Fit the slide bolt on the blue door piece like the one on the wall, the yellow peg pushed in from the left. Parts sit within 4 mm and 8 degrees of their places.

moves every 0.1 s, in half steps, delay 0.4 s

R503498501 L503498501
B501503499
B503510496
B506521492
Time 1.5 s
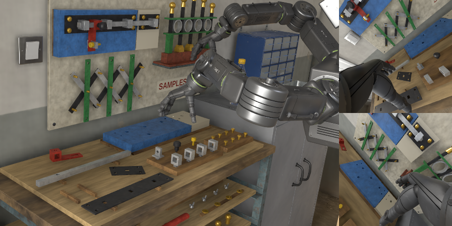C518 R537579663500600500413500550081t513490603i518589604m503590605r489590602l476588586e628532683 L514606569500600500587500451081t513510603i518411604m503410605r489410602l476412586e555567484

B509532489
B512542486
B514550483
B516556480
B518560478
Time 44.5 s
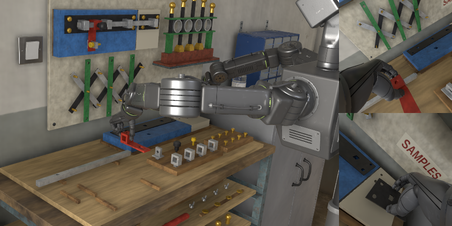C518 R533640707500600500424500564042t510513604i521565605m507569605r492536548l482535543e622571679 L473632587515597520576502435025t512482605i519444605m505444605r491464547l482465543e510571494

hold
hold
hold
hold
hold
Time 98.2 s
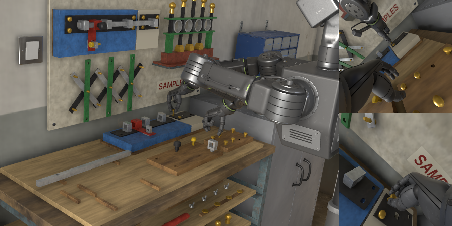C518 R514643705498600502424497565008t513527604i521546606m505550604r492535547l482535543e603580670 L553645654498600503576504435038t513486605i520435606m505435605r492466555l482467550e527573582

hold
Rt500507498i499497499m500497499 L501510497t500497500i500503500m500502500
Rt500502500i500499500m500499500 L501520497t500495500i500505500m500505500
Rt500499500i500501500m500501500 L501528497498500501500i500505500
Rt500499500i500501500 L501528497t500496500i500506500m500505500e502530503
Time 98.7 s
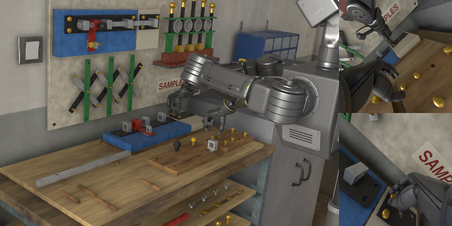C518 R514646705498600502424497565008t513527604i521546606m505550604r492535547l482535543e603582669 L553645654498600503576504435038t513486605i520435606m505435605r492466555l482467550e527573582

Rt500498500i500502500m500502500 L501522497t500496500i500506500m500505500
Rt500497500i500502500m500502500 Lt500496500i500506500m500505500
Rt500494500i500507500m500506500r500500501l500499501 L501504497t500495500i500506500m500505500
Rt500491500i499510499m500506500r500498503 Lt500495500i500506500m500505500
Rr500499505l500498504 Lt500495500i500506500m500505500
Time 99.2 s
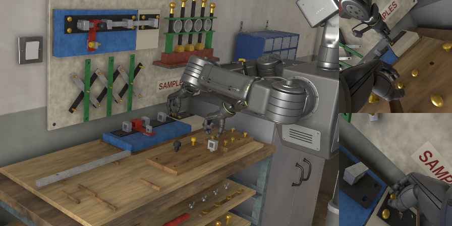C518 R514646705498600502424497565011t513526605i521547606m505551605r492535547l482535543e603582669 L553649653497600502576503435028t513481605i520441606m505441605r492466555l482467550e527576583

Rt500494500r500499503l500499503 Lt500495500i500506500m500505500
Ri500502500r500500502l501499505 Lt499500500i500502499m500505500
Rt500499500r500500502 Lm500505500
Rt500501500l501500503 Lt500493498i500504498m500501499
Rt500495500i500506500m500506500r500500502 L501494497t501489497i499505499r500500498l500500498
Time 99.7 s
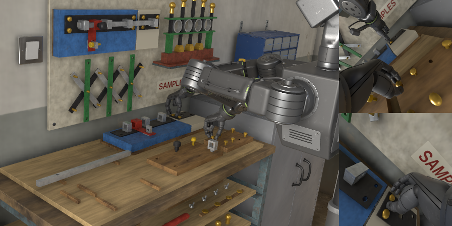C518 R514646705498600502424497565027t513518604i520557605m505558605r492534550l481534544e603582669 L553650653497600502576503435013t513475605i520450606m505449605r492466555l482467550e527578583

Rt500488499i500511500m500511500r500500502l500500501 L501476497m500501499
Rt500484499i500511500m500512500 L501452497i499505499m500503498r500500497l500500498e497460495
Rt500484499i500507500r500500501 L501424497t502493498m500504498l500500498e502432496
Rt499484499 L493404495r500500498e507400492
Rt499484499 L469394490e494398473
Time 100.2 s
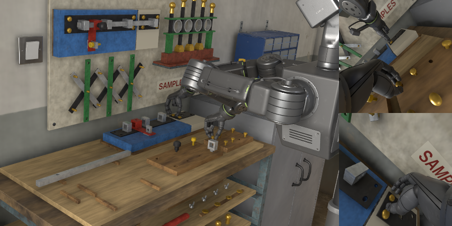C518 R514646705498600502424497565032t513516604i520560605m505560605r492534553l482533550e603582669 L553650653497600502576503435010t512474605i520452605m505451605r492466555l482467549e527578583

Rt499484499 L437402483t501491498r500500498l500499498e477412453
Rt498483499 L400430475
R505498493 L374460469r499499498
R507476492t498482499 L355482466i498506498l500499499
R515458478t498482499 L347492463t502490497m500504498r500499499l500499499
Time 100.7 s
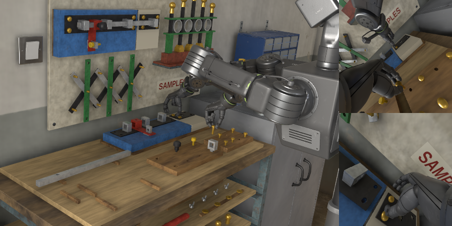C518 R513646705498600502424497565048t514510603i520571605m505572605r492534555l482533550e603582669 L552637653497600502576504435009t513474604i521453606m505451605r492466551l482467547e527565581

R530452444e537448525 L346496462r500499498l500499499
R544458408t500504500e549440529 L346498462l500500499
R556472380t501512501e553440527 L345500460m499504498l500500499
R564486366t501512501 L344500461r500499499
R569492359 L345498463
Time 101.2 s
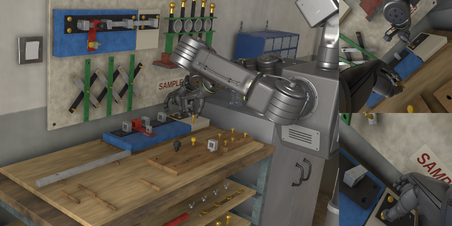C518 R514644704498600502424497565061t512498604i520571605m505572605r492534555l482533550e604580670 L529629648497600502576503435009t512474605i520453606m506451605r491465549l482465544e517559567

R569494356 L345498463
R569494356496500498500e520478507 L346498462
R568494354e507480500 L349504462
R569494356e498482497 L360522465
R568496354e486488492 L382542471
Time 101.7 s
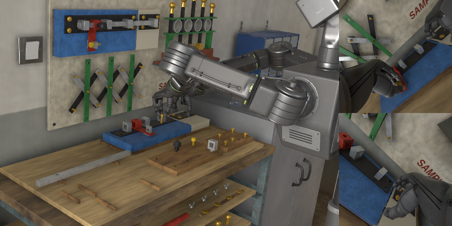C518 R523638684497600503424496565053t513506604i520571605m505572605r492534555l482533550e614570675 L499629642498600502576503435009t513473604i520452606m505451605r492464547l481465543e510562553

R568496357e476484486 L422558480
R568496357499498498500e458462471 L459558489
R567496360e440438452 L486542496
R562500372e433426439
R550510399498500497500e436448440
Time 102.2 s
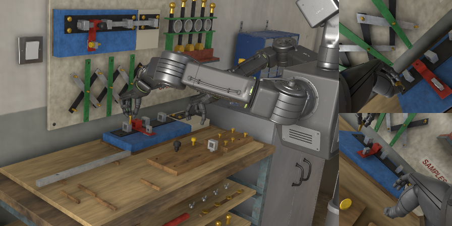C518 R536638657498600502424497565052t513507604i520571605m505572605r492534555l482533550e616566676 L471631635498600502576503435009t513473604i520452606m505451605r492464547l481465543e507568548

R536520431e450468453
R521518460e467486471
hold
hold
hold
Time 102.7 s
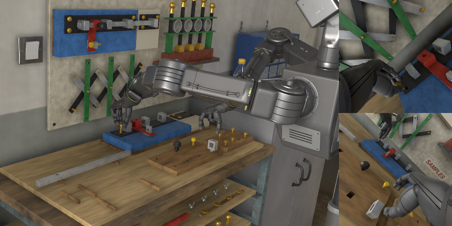C518 R547638631498600501423498564052t513507604i520571605m505572605r492534555l482533550e606557668 L465639634497600502576503435009t513473604i520452606m505451605r492464547l481465543e506573549

hold
hold
hold
hold
R503498501 L504498500
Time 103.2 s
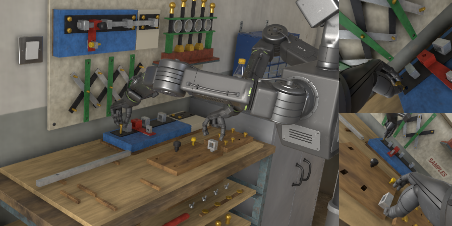C518 R549640626500600501424499564052t513507604i520571605m505572605r492534555l482533550e602555664 L465639634497600502576503435009t513473604i520452606m505451605r492464547l481465543e506573549

R504500502
hold
hold
L503498501
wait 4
R502498499
hold
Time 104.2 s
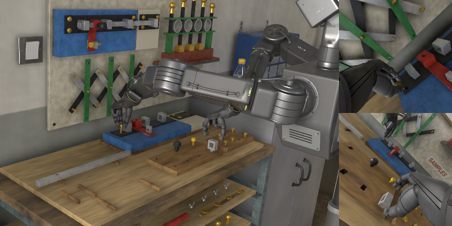C518 R550640627500600500424499564052t513507604i520571605m505572605r492534555l482533550e602555665 L465639635497600502576503435009t513473604i520452606m505451605r492464547l481465543e506573549

hold
L503498498503500498500
L502498496507500496500
L502500496509500495500
L502500496510500494500
L503500498510500494500
L503502498509500495500
L503506498507500496500
L503512498
L503518498
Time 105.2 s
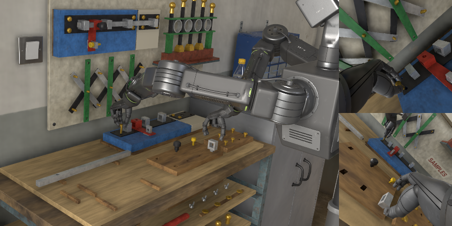C518 R550640627500600500424499564052t513507604i520571605m505572605r492534555l482533550e602555665 L465639634499600506576504435009t513473604i520452606m505451605r492464547l481465543e506573548

L503524498
L503528498
L503530498
L503522498
L502512499
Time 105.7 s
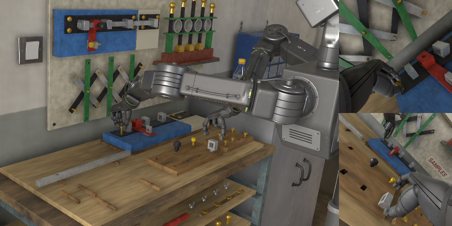C518 R550640627500600500424499564052t513507604i520571605m505572605r492534555l482533550e602555665 L465641634502599510576505436009t513473604i520452606m505451605r492464547l481465543e505575546

hold
hold
hold
R503512501t500504500i500497500m500497500 Lt501492498i499505498m500502499
R503524501t500506500i500495500m500495500 Lt500497500i500502500m500501500
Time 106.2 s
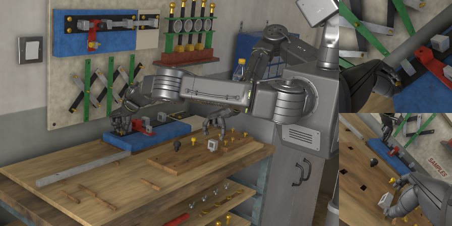C518 R550640627500600500424499564052t513507604i520571605m505572605r492534555l482533550e602555665 L465646634502599510576505435009t513473604i520452606m505451605r492464547l481465543e505578547

R504536500t500506500i500495500 Lt500501500i500499500m500499500
R504536500t500505500i500495500m500495500 Lt500501500i500499500m500499500
R503528498t500504500i500495500m500495500 Lt500502500i500498500m500498500
Rt500504500i500495500m500495500 Lt500502500i500497500m500497500
R502506499t500504500i500495500m500495500 Lt500505500i499493500m500494500r500501501l500500501
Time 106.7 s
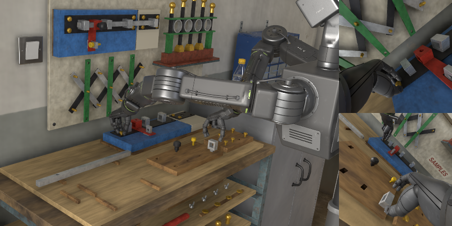C518 R550642627500600501424499564044t513511604i520568605m505568605r492534555l482533550e602556665 L465646634502599510576505436010t512474605i520452606m505451605r492464547l481465543e506578547

Ri500495500m500496500 Li500491499m500494500r500500503l500500502
Rt500503500i500495500m500495500 Lm500495500r500501504l501502504
Rt500503500i500495500m500496500 Lr500503504l500501503
Rt500499500i500501500m500495500 Li500499500r500502503l501502503
Rt500503500i499499500m500499500 Lr500501503l501501502
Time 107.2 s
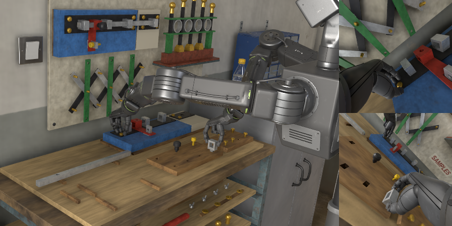C518 R550646627500600501424499564031t513517604i520560605m505561605r492534555l482533550e600560665 L465646634502599510576505436020t512478605i520446606m505445605r492464548l481465544e506578547

R503496498t500509499i499496499m500498499r500500499l500500498 Lt500502500i500499500m500498500l501501502
R503480498t501512498i499494499m500497499r500500497 Lt500506500i500494500m500494500r500500502
R503460501m500496498l501500498e513468499 Ll500500501
R500432507t501511498i500493499m500494498r500500498l501500498e526448501
R497416518r500500498e540440505 L504494500i500499500
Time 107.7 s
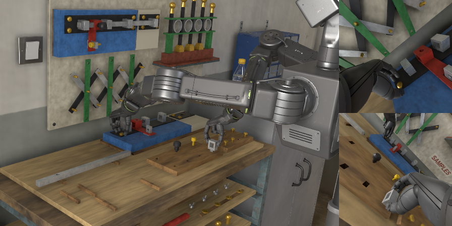C518 R550646627500600500424499564028t513517604i520558606m505557606r492534555l482533550e600560665 L465646634502599510576505436026t512480605i520441605m505442605r492467553l482468548e506578547

R484422553r500500498l500500498e558450520 L504474500e501484502
R474442591i499494498r500500498l500500498e569468532 L511454498
R463466623e568488537 L536436502
R458482640r499500498l500500498e562502536 L571434507498500501500
R455492646e555524540 L608448511
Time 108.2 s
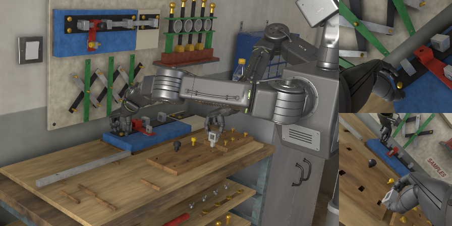C518 R549637628500600501424499564026t513519605i520557606m506557605r492534551l483533547e603554665 L465646634502599510576505436038t512486605i520435605m505436605r492467555l482468550e506578547

R456494648e551540540 L632468512497500502500
R457498650e537540532 L648484512497500502500
R456500652r500501499l500501499e528548528 L653494513497500502500
R456500652e515550522 L656498514497500502500
R455498651 L659500515497502502500
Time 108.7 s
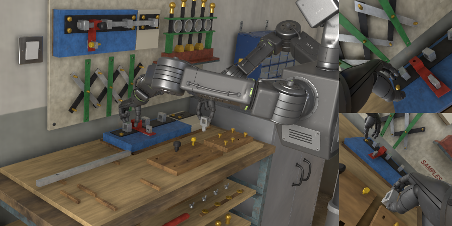C518 R542631651500600500423500564026t513518605i520557605m506557605r492534549l482533544e616550671 L476636635502600510576505436038t512486605i520435605m505436605r492467555l482468550e505571545

R455500651 L658500513497502502500
R456500648504502502500 L658500513496502500500
R457500645r500501499l500501500 L658498513496500500500e531492574
R459502637 L656498514496500500500e538490582
R466512610 L656498514497500502500e554472594
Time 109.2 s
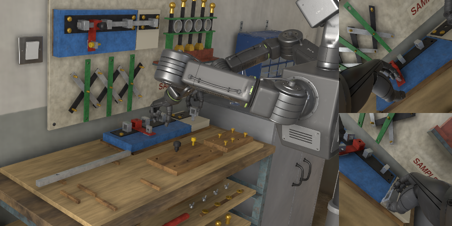C518 R533631680500600500423500564026t513518605i520557605m506557605r492534548l482534543e621559677 L504635638500600508576505435038t512486605i520435605m505436605r492467555l482468550e507566548

R477524576 L656500514497500502500e567466600
R486522540 L658500513497500502500e583452604
L652502512497500502500e593454601
R499506503 L639520510e580494590
R501500497500500500500 L620540507497500502500e557550575
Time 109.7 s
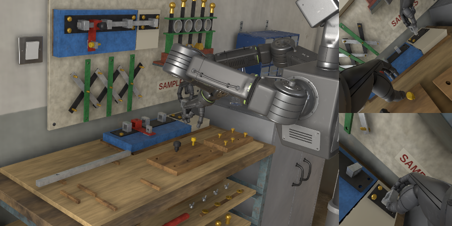C518 R525632707500600500424500565026t513518605i520557605m506557605r492535547l481535543e616567676 L534635641499600505576504435038t512486605i520435605m505436605r492467555l482468550e513564562

L583556503e530580552
L547558501e510582529
L518544499
hold
Rr500501500
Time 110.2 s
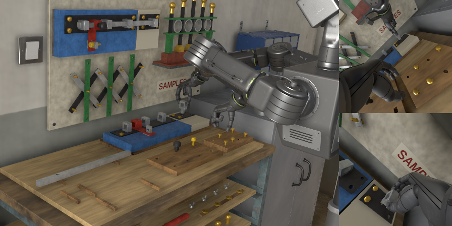C518 R524635710499600501424499565026t513518605i520557605m506557605r492535547l481535543e613571675 L561638644497600503576504435038t512486605i520435605m505436605r492467555l482468550e528559581

Rt502512498
hold
hold
hold
hold
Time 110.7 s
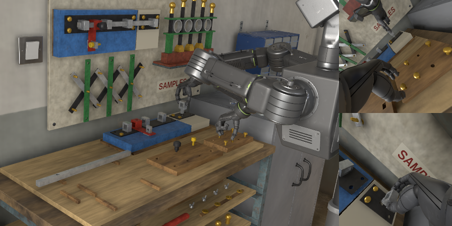C518 R524635710499600501424499565026t513518605i520557605m506557605r492536547l481535543e612571675 L565645644497600502576504435038t512486605i520435605m505436605r492467555l482468550e530570585

R499496494 L500500496
hold
hold
L500498496
R501496495
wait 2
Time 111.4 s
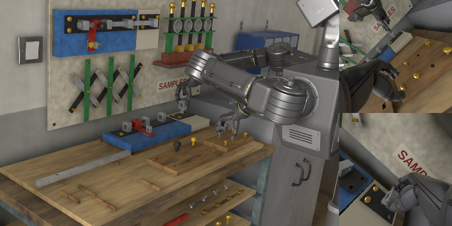C518 R523635710499600501424499565026t514519605i520557605m506557605r492536547l481535543e612571675 L564645644497600502576504435038t512486605i520435605m505436605r492467555l482468550e530570585

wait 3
R502498496499502498500
hold
R503504498
R503510498499502498500
R502518496t500512497m499495499
R502524496
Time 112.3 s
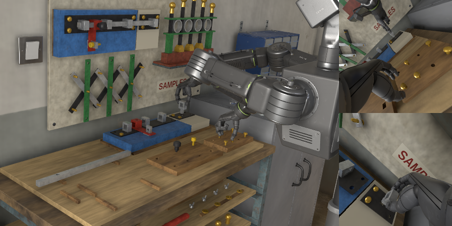C518 R524635710500600500424500565026t514519605i520557605m506557605r492536547l481535543e612571675 L564645644497600502576504435038t512486605i520435605m505436605r492467555l482468550e530570584

R501530495
R502530496
R501522497
R502512496
hold
